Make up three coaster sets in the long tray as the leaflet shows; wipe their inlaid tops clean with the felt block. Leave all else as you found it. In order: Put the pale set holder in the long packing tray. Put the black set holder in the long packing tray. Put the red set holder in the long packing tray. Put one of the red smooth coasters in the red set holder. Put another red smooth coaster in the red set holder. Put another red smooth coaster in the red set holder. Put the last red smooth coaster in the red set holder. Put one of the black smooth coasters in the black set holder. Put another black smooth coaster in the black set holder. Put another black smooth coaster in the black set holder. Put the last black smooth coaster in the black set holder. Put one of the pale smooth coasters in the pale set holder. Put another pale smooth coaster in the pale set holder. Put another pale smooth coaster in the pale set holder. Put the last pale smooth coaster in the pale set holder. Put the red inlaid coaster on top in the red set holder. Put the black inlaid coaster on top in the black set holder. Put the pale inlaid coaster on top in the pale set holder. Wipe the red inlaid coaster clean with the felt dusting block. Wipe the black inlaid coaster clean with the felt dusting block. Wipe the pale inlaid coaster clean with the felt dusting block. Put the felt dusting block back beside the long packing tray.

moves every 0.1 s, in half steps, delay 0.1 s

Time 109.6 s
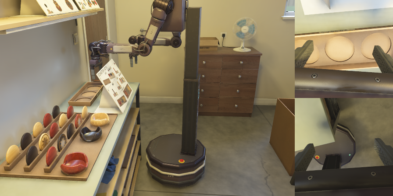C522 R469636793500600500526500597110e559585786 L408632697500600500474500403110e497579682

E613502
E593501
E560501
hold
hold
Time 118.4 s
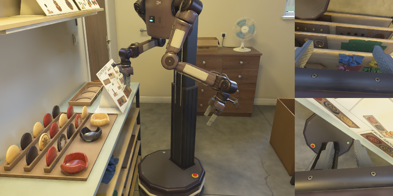C522 R465637654500600500440500580036e521573729 L584657562455589503494500400110e533580592

B521525557
B517520546
B512515534
R499500506 B507508520
hold
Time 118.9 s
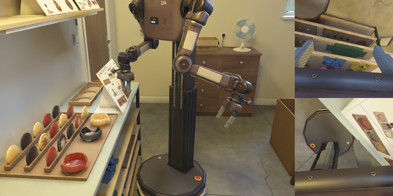C522 R467637625500600500427500568036e507573707 L601657556455589495512500401110e547580575

hold
hold
hold
hold
hold
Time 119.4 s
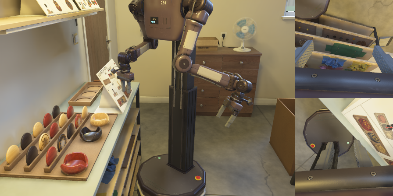C522 R467637626500600500427500568036e507573706 L601657557455589494513500401110e547580575

hold
hold
hold
R500500492500504500500
R497500476500508500500
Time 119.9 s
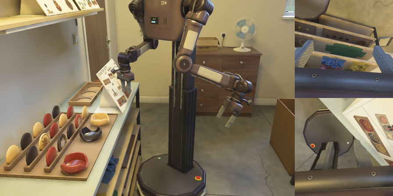C522 R467637625500600500427500568036e507573706 L601657557455589494513500401110e547580575

R491502452500514500500
R486504431500520500500
R473506415500528500500
R457508412498534500500
R442506423498538500500
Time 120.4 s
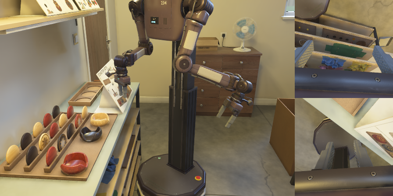C522 R462639607500600500441499581036e497581693 L601657557455589494513500401110e547580574

R429506440500538500500
R414506463500538500500
R403506483498536500500
R406506501498530500500
R420504510498524500500
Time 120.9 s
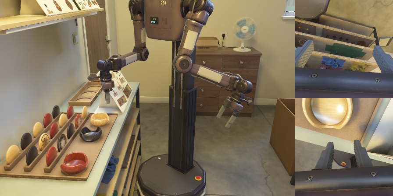C522 R439641595500600500473500596036e489585672 L601657557455589494513500401110e548580574

R444502509500516502500
R466500508500510502500
R484498507
R496498504
hold
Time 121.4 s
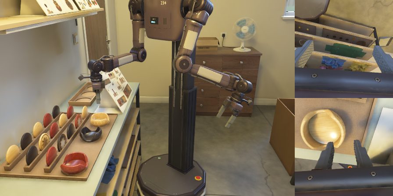C522 R428641596500600500485500599036e486585666 L601657557455589494513500401110e548580574

hold
E494500
E477501
E451502
E421503
E392504
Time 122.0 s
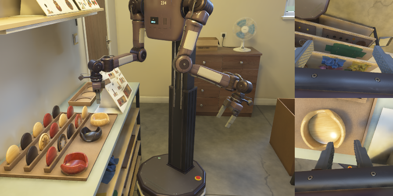C522 R428641596500600500484500599036e486585666 L601657557455589494513500401110e548580574

E368505
E351506
E340507
E336507
E340507
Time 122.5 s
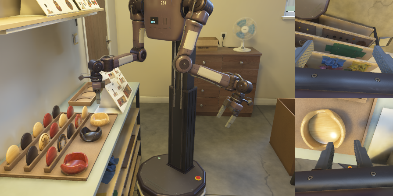C522 R428641596500600500484500599036e486585666 L601657557455589494513500401110e548580574

E352506
E370506
E395505
E424503
E456502
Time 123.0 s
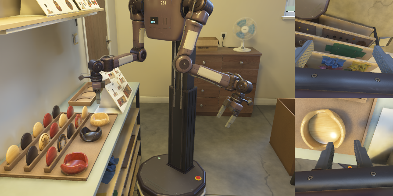C522 R428641596500600500484500599036e486585666 L601657557455589494513500401110e548580574

hold
hold
hold
hold
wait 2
R500516500
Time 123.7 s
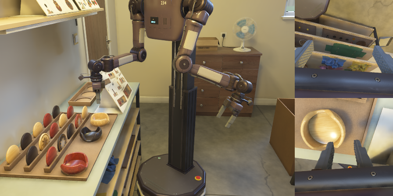C522 R428641596500600500484500599036e486585666 L601657557455589494513500401110e548580574

R500536500
R500560500
R500578500
R500580502
R500566502
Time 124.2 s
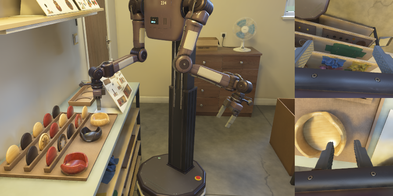C522 R428654596500600500484500599036e487585663 L601657557455589494513500401110e548580574

R500542502
R500520502500500500464
R500508502
R500504502
hold
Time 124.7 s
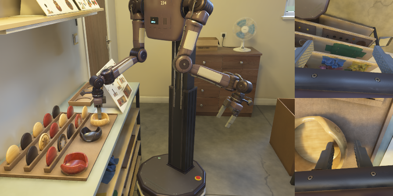C522 R428665596500600500484500599035e486585660 L601657557455589494513500401110e548580574

hold
hold
hold
hold
R500478502
R498452502
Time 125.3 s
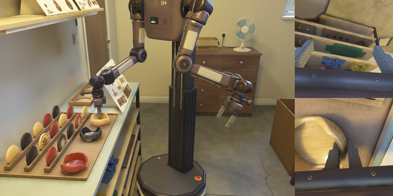C522 R428665596500600501484499599013e486585660 L601657557455589494513500401110e548580574

R484426503498496500500
R466414503498492500500
R435426504500486500500
R407450506500482500500
R395464509500478500500
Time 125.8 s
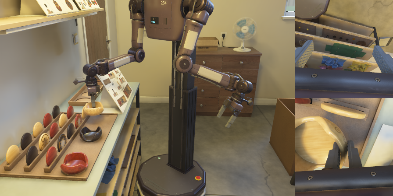C522 R417646597500600500476500597013e482585661 L601657557455589494513500401110e548580574

R394468511500476500500
R388478521500476502500
R393484524498470500500
R400490530498466500500
R412494536498464502500
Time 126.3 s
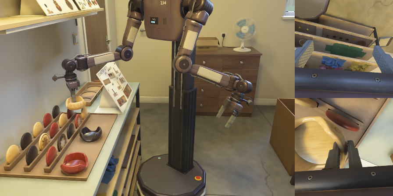C522 R388640600501600500452500588013e464580652 L601657557455589494513500401110e548580574

R428496545498464502500
R443496549498462500500
R461496554500462500500
R474496557500462500500
R487498560500462500500
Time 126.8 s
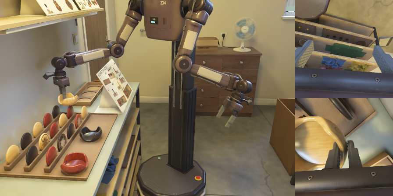C522 R371640613500600500424500565013e451574653 L601657557455589494513500401110e548580574

R496498564500462500500
R507500568500462500500
R515500570500464500500
R524506571500464500500
R528510572500462500500
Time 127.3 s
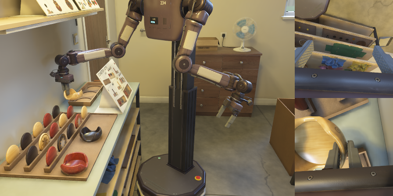C522 R371641631500600500406500533013e453576661 L601657557455589494513500401110e548580574

R530510573500462500500
R533510575500462498500
R535510574500462498500
R535510574500462500500
R535510574500462500500
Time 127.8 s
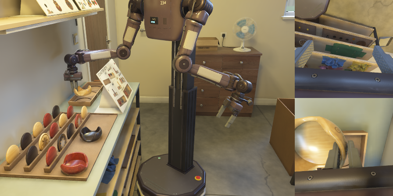C522 R379644652500600500400500496013e462581668 L601657557455589494513500401110e548580574

R533510575500462500500
R530508573500462500500
R530506573502464500500
R529506574502464498500
R526506572500462498500
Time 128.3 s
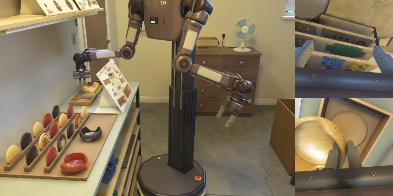C522 R387647672500600500408500461013e468582676 L601657557455589494513500401110e548580574

R524504572500462500500e507496533
R522504571500462500500e512498528
R517502570500462500500e508496525
R513500567502462500500e502494528
R509500568502462500500e499492533
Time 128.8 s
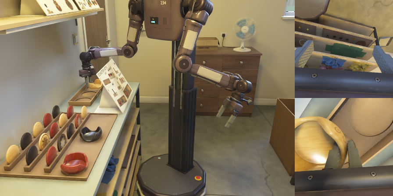C522 R392649692500600500429500430013e470581685 L601657557455589494513500401110e548580574

R504500565500462500500e493486543
R500498566500462500500e489478552
R496498564502462500500e485474552
R493498561502462500500e483472551
R491498559500462500500e480470549
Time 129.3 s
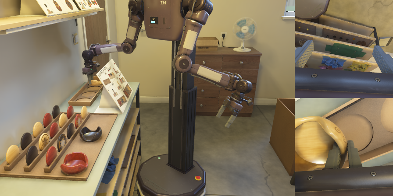C522 R391649710500600500459500409013e468576697 L601657557455589494513500401110e548579575

R489496562500464500500e477468546
R489496560500464500500e478468540
R492496547500472500500e482472529
R497496531502480500500
R499496515
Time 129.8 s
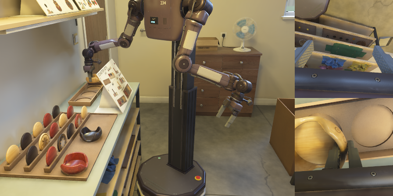C522 R388649725501600500489500401013e462568708 L601656557455589494513500401110e548580574

R503496503500498502500
hold
hold
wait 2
R502498498
hold
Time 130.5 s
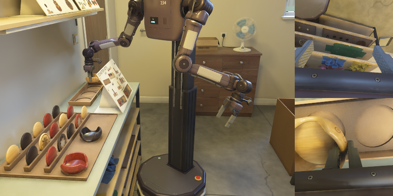C522 R388649726500600500492500400013e462567710 L601657557455589494513500401110e548580575

R503498497
hold
hold
hold
R502510502
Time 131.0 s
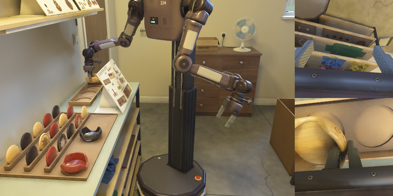C522 R388649725500600500492500400013e462567710 L601657557455589494513500401110e548580575

R502528502500498500500
R502550502
R502564502
R502554502
R502536502502500502500
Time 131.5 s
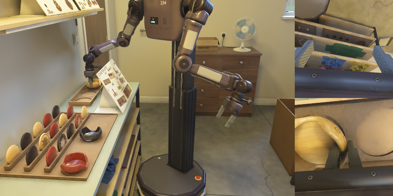C522 R388662726501600500493500400013e459566709 L601657557455589494513500401110e548580575

R504520501
R504510499500500500510
R502502500500500500507
hold
hold
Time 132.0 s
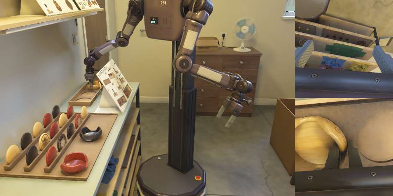C522 R388666726500600500493500400021e457566707 L601657557455589494513500401110e548580575

hold
hold
R504498499
hold
hold
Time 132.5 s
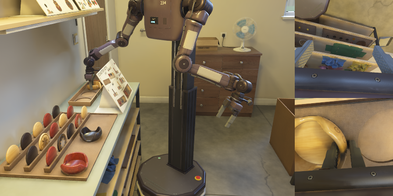C522 R388666726500600500493500400020e457566707 L601657557455589494513500401110e548580575

hold
hold
R502476500
R501452496500502500516e522508505
R497438476498508500500
R491436451498518500500
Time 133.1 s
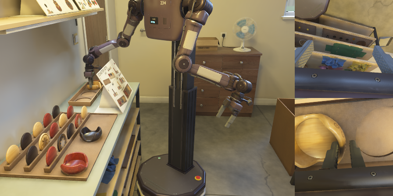C522 R388660725500600500491500400020e459567708 L601657557455589494513500401110e548580574

R480452420500528500500
R476480401500534500500
R476492391500538500500e494530434
R478492392500538500500e495530429
R484490391500538500500
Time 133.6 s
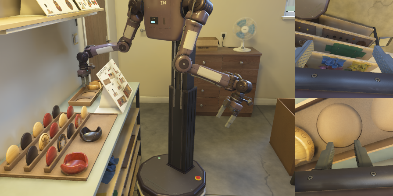C522 R382652700500600500462500407036e461574697 L601656557455589494513500401110e548580574

R491490393500538500500
R495490393500538500500
R497488394500538500500
R499488394498538500500
R501488395498538500500
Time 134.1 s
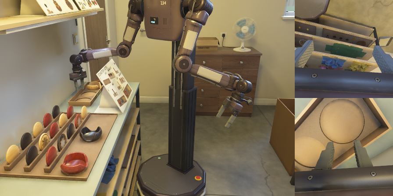C522 R379649671501600500431501427036e461580680 L601657557455589494513500401110e547580574

R505488394500538500500
R508488396500538500500
R512486395500538500500
R516486398500538500500
R520486397500538502500
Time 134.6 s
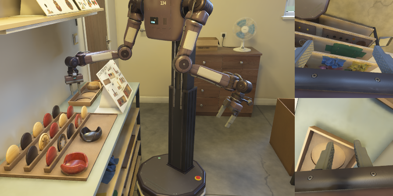C522 R381646641501600500410501457036e464581668 L601657557455589494513500401110e548580574

R527486398500536502500
R531486397500536500500
R532488397498538500500
R537490400498538500500
R541490399500538500500
